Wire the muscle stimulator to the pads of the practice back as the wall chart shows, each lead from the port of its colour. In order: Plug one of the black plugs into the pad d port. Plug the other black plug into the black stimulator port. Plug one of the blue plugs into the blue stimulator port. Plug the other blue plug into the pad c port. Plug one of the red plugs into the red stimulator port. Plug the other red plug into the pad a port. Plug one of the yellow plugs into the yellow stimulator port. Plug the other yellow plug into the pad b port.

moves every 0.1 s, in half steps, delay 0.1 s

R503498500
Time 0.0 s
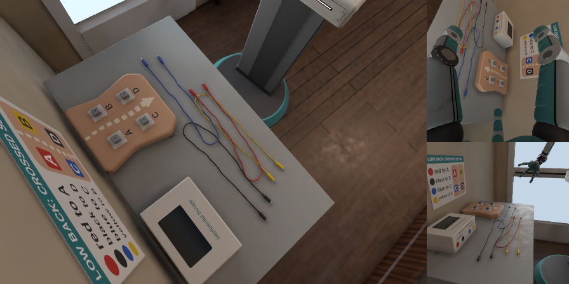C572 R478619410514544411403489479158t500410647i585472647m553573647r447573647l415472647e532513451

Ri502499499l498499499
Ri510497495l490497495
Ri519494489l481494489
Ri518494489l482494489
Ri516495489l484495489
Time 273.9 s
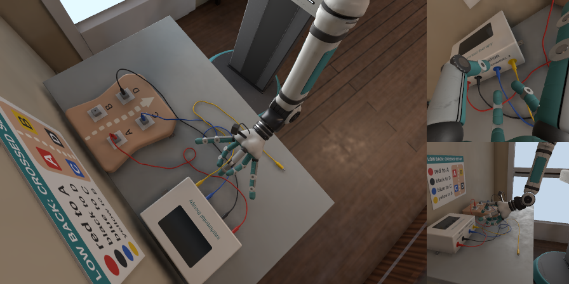C572 R527669281440548436529588539050t500466647i613463629m519527647r481527647l390464632e566547363

R555482517534458483500
R556486516535458484500
R558490515534456485500
R558492515533454488500
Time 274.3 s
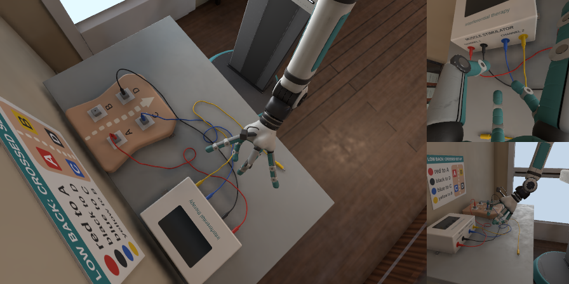C572 R540666285467570436521571567050t500466647i613463629m519527647r481527647l390464632e565533371

R558496515533454491500
R558498512533452494500
R555502512532452497500
R555506512532452499500
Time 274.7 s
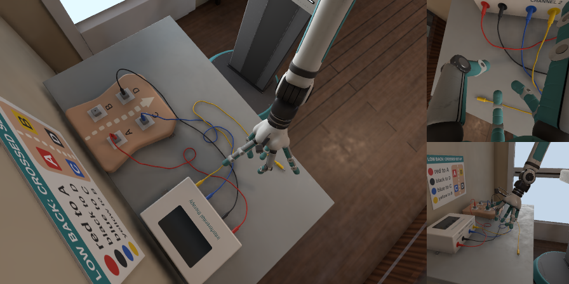C572 R554667288492585449497551586050t500466647i613463629m519527647r481527647l390464632e564527375

R556508509531452502500
R555510507530452503500
R550514508531454505500
R550516508530454508500
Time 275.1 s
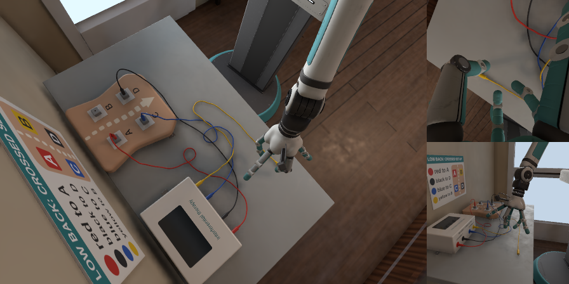C572 R566670290504595469464530588050t500466647i613463629m519527647r481527647l390464632e566529374

R546522506530454510500
R546528506530456510500
R544538506525462511500
R540546503520470510500
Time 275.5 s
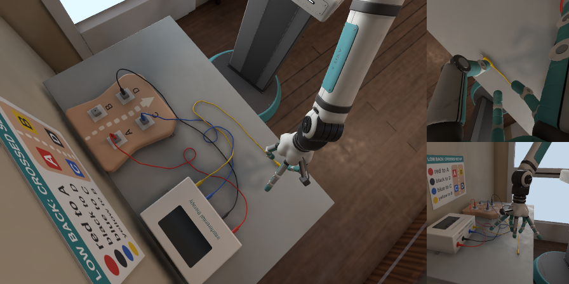C572 R576676292503600493434507575050t500466647i613463629m519527647r481527647l390464632e572538368

R531544502512484506500
R518534501
R507516503
R501502502
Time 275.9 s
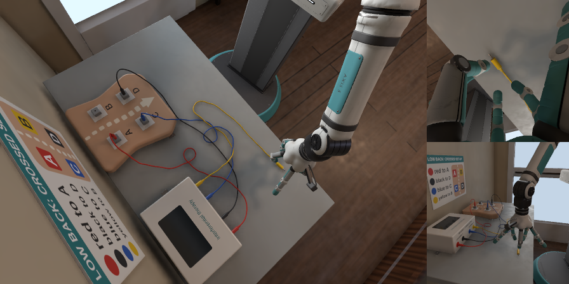C572 R582685292499600501426498568050t500466647i613463629m519527647r481527647l390464632e577548363

hold
R500498503
R500502503
R497516502499502498500
R497532502499504498500
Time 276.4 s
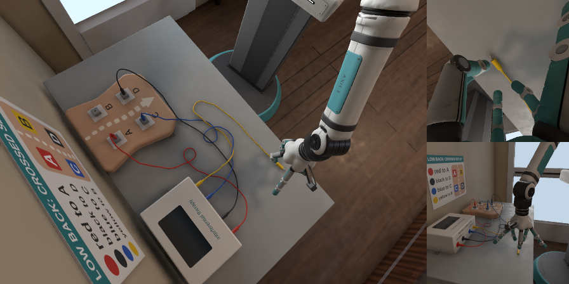C572 R582685292499600501427499568050t500466647i613463629m519527647r481527647l390464632e577548362

R498536504500504500500
R500532503
R500526503
R500520503
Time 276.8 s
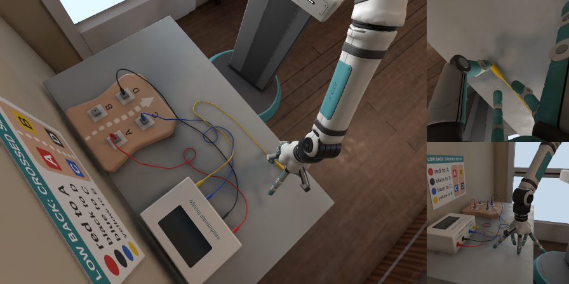C572 R582693292500600501428499570050t500466647i613463629m519527647r481527647l390464632e577554360

R500512503
R500506503
R500504503
R500504503
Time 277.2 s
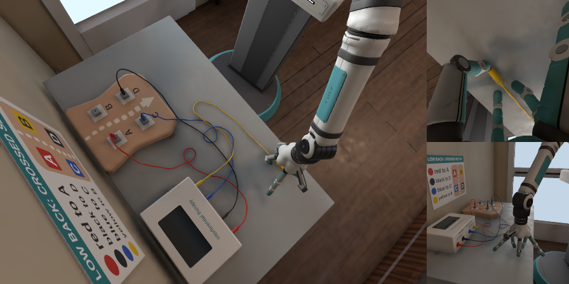C572 R581696292500600501428499570050t500466647i613463629m519527647r481527647l390464632e577556359

hold
R500500503
hold
Rt500500499
Rm495493500r506493500l498499498
Rm496494501r505494501
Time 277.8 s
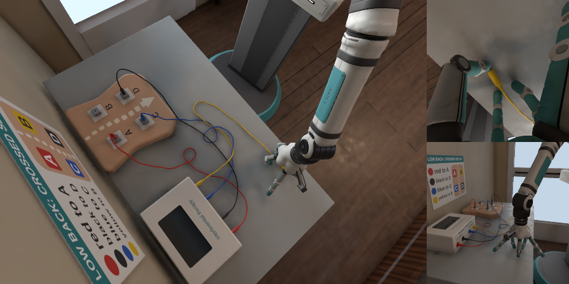C572 R582697292500600500428500570050t500467647i613463629m519527647r481527647l390464632e577557359

Rm496494501r505494501
Rm496494501r504493501
Rm495494500r504493500
Rm495494500r504493500
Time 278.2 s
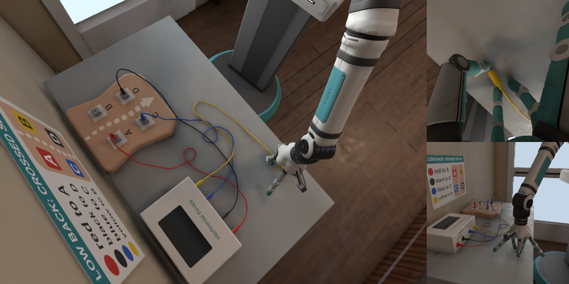C572 R581697292500600501428499570040t500466646i613463629m515520648r485520648l390464632e577557359

Rm495494500r504493500
Rm496493500r505494500
Rm496493499r505494499
Rm496493499r505494499
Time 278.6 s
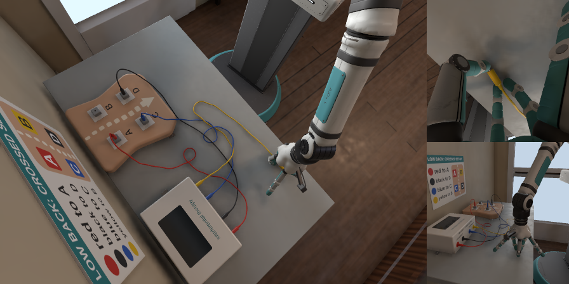C572 R581697292500600501428499570028t500466646i613463629m509514648r490513649l390464632e577557359

Rm495493498r506494499
Rm494493497
Rm492491495r508493496
Rm495497497r509492494
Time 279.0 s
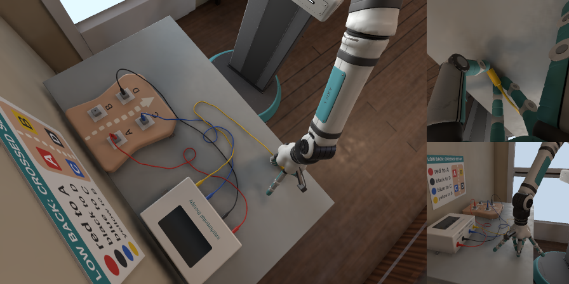C572 R581697292500600501428499570020t500466646i613463629m507507648r494508649l390464632e577557359

Rt500501500m498500499r505497496
Rr502500498
Rm498503500r500502499
Rr500502500
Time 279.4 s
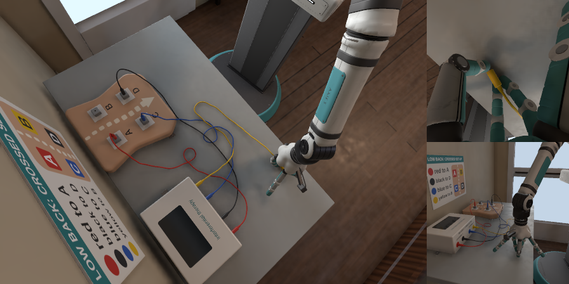C572 R582697292500600500428499570016t500466646i613463629m507505647r495505646l390464632e577557359

hold
hold
hold
R500498503494500495500
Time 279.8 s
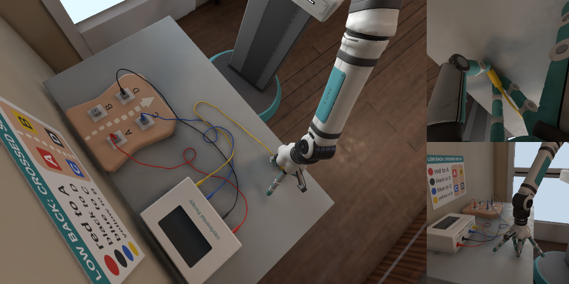C572 R582697292500600500428500570018t500466646i613463629m506507647r494507647l390464632e577557359

R500496503486502488500
R500494503483500483500
R501494502482500481500
R500494503482500481500
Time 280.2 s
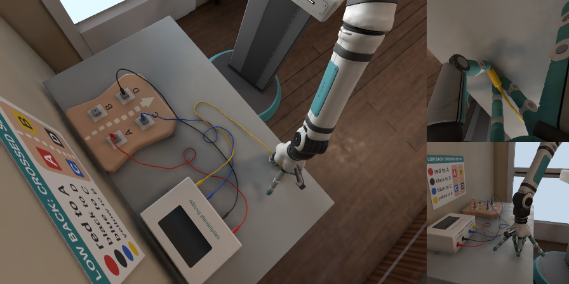C572 R582697292508599492429511569018t500467646i613463629m506507647r494507647l390464632e574554360

R500494503480500480500
R498494504482500481500
R498496504483500483500
R498498504483500483500
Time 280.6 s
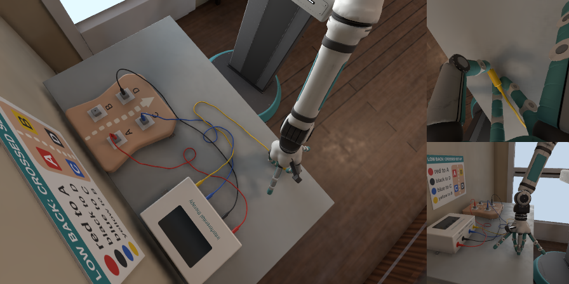C572 R582696292522595479432530567019t500467646i613463629m507507647r493507647l390464632e569550361

R498498504483500483500
R500498503483498483500
R500498503480498480500
R498498504479500478500
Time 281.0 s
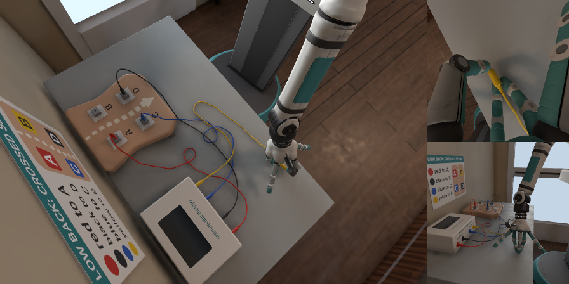C572 R582696292533588467437547562019t500467646i613463629m507507647r493507647l390464632e565550361

R496498505478500476500
R496498505476500478500
R496500505476500478500
R496500505478500479500
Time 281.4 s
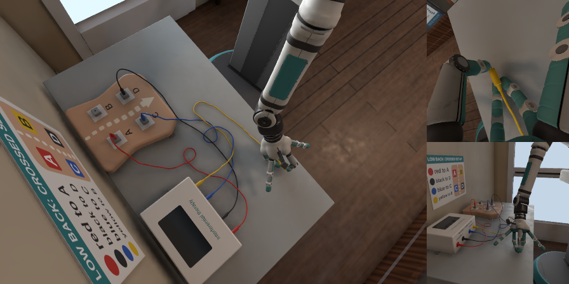C572 R582695292547575454446566553019t500467646i613463629m507507647r493507647l390464632e558554361

R498500504484500485500
hold
hold
hold
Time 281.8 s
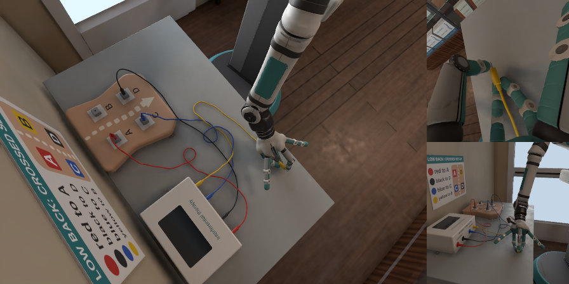C572 R582695292555564446454577545019t500467646i613463629m507507647r493507647l390464632e554559360

hold
Rt500503500
Rt500511502
Rt500511502
R500496503t500513500
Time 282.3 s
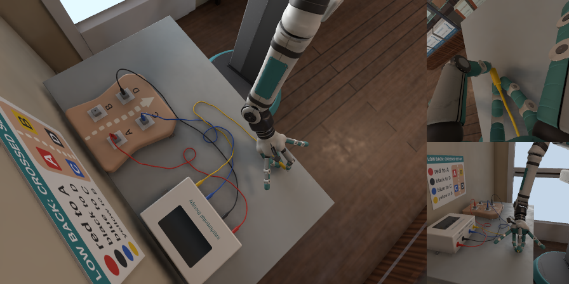C572 R582695292555564446454577545017t500470647i613463629m507507647r493507647l390464632e554559360

Rt500509499
hold
Rt500506498
Rt500507498m498499499
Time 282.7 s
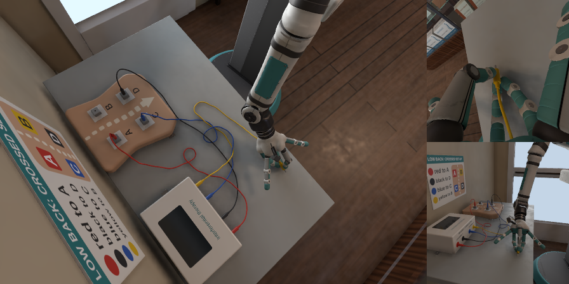C572 R582695292555564446454577545009t500482647i613463629m507508647r493507647l390464632e554559360

Rt500507497
hold
Rt500503498m496496497
Rt500501499m493493496
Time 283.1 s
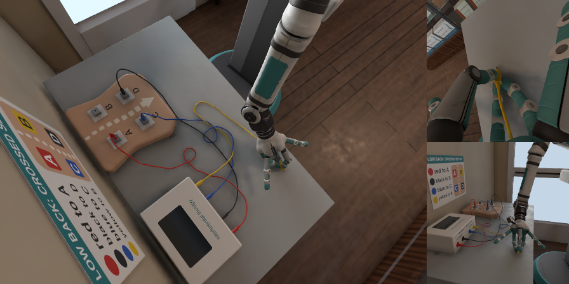C572 R582695292555564446454577545008t500486646i613463629m507509648r493508648l390464632e554559360

Rt500499499m491491494
Rt500498499m490490493
Rt500498499m490489492
Rm493492493
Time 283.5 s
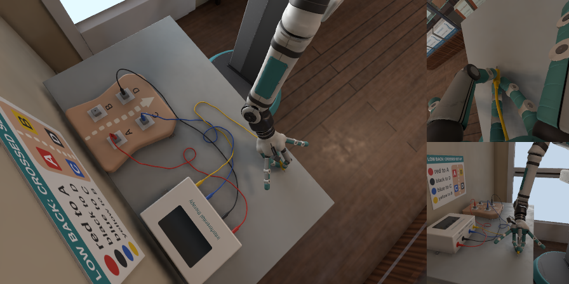C572 R582695292555564446454577545008t500483646i613463629m505507647r492507648l390464632e554559360

Rt500503499m498498498
Rt500508499m500501500
Rt500500501m501502501r505498499l497499497
R500496503t500501500r506495501
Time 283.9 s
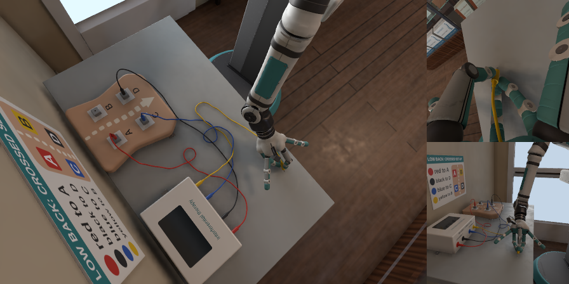C572 R582695292555564446454577545008t500482647i613463629m505506646r492508648l390464632e554559360

R500494503t500502498i499500501m496495497r505496497l498500498
R500490503t500508496i495502505m494494496r506494494l502501502
R500486503t500508496i494502505m493493496r506494493l506502505
R500478503t500506498i494502506m495496497r505496496l506502505
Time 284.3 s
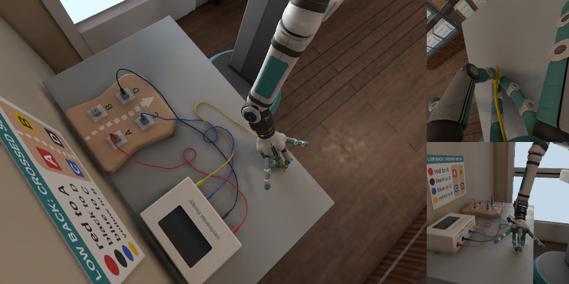C572 R582694292555564446454577545007t500483646i612464630m506506647r494505648l390465632e554558360

R500472503t500505498i494502505r505497497
R500470503i494502505l504501503
R501474502
R501486502i499500501
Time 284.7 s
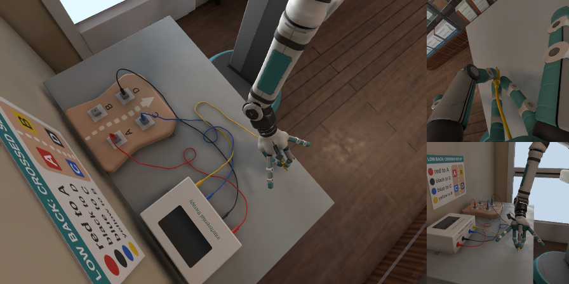C572 R582689292555564446454577545007t500483647i604466637m506506647r493505648l396466637e554554362

hold
hold
hold
R496482505
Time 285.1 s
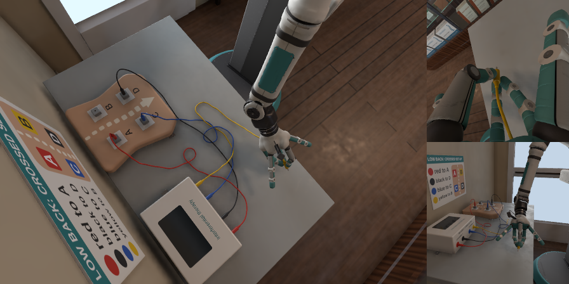C572 R582688292555564446454577545007t500483647i602467638m506506647r493505648l398467638e554552362

R492464506
R479448512498498501500
R465436520500494503500
R449420525500486510500
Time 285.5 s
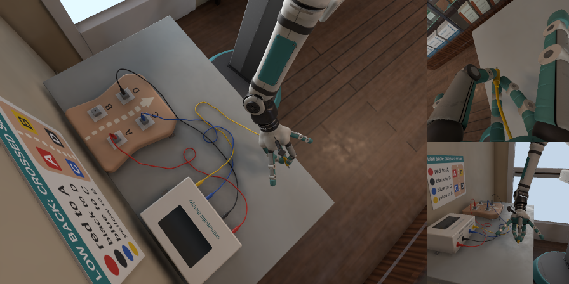C572 R579680294555564446453577544007t500483647i602467638m506506647r493505648l398467638e553547365

R436412531499476518500t500506497r506496496
R425412537499468526500m495495496l502501501
R417420543500464530500t500507497i499501501m494494496r506495496l503501502
R408430544498462531500i498501501l504501502
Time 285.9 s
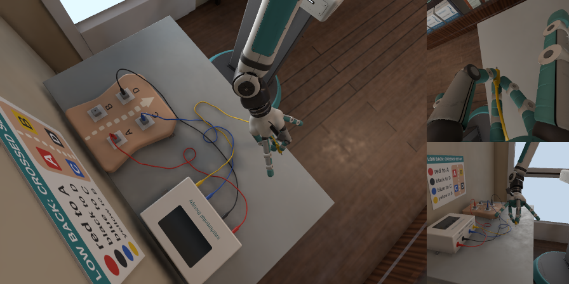C572 R564662301554572456435568532006t500484647i602467638m506506647r493505647l399467639e548531376

R404442548498462531500l505502503
R398454550500462530500i499500501l505502503
R394462552500462530500i496501503m494493496l505502503
R391470554498460531500
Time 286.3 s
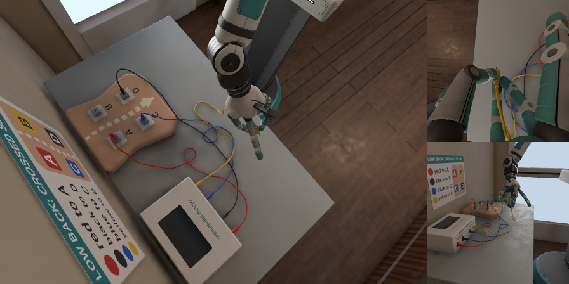C572 R542651311547583468415552510006t500484647i601467639m506506648r493505648l404469642e543520388

R391476554499460533500i498501501r507494495l504501502
R391482554499462533500t500507496i501500499m493493496
R390486553498462531500
R389488551498462531500l502501501
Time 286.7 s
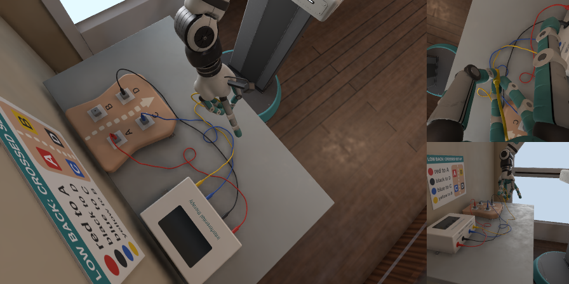C572 R518646323534592478406530482006t500484647i595469643m506506649r493505647l408470644e538517395

R388488549499462533500
R387488545499462533500
R385492539499462533500
R382494531499462533500
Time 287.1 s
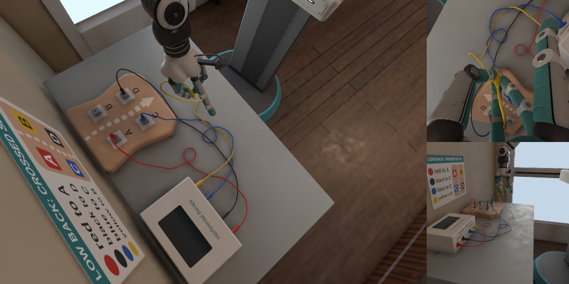C572 R493644332517597484411508455006t500484647i595469643m506506649r493505647l410471645e534516400

R380496522498462531500
R379496511498462531500
R377500500499462533500
R379504489497462534500
